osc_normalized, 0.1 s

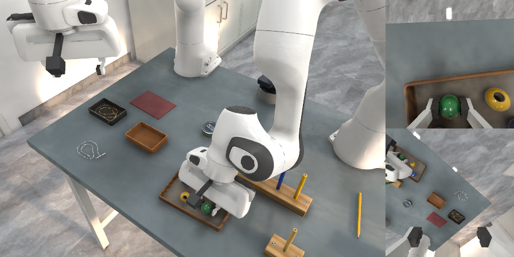R 637 -157 359, 0 4 -100, 71 -70 -3, 80. L 541 139 22, 40 3 -91, 7 -100 0, 27. Camera 879 391 717, -53 -48 -70, -67 74 0

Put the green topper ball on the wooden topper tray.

[0.000, 0.000, 0.000, 0.000, 0.000, 0.000, -1.00, 0.000, 0.000, 0.000, 0.000, 0.000, 0.000, 0.00]
